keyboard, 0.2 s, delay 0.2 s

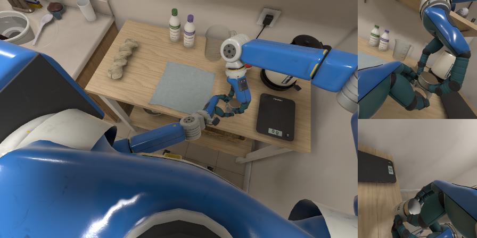R 224 565 284, -3 100 -2, 39 -1 -92, 36, tips 14 19 124, 21 72 125, 4 69 125. L 219 607 290, 91 41 6, 6 0 -100, 46, tips 14 -13 124, 21 -74 125, 3 -73 125. Base. Camera 709, 0 93 36, 100 0 0

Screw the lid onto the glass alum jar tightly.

R> w1 e17 x15 L> x15
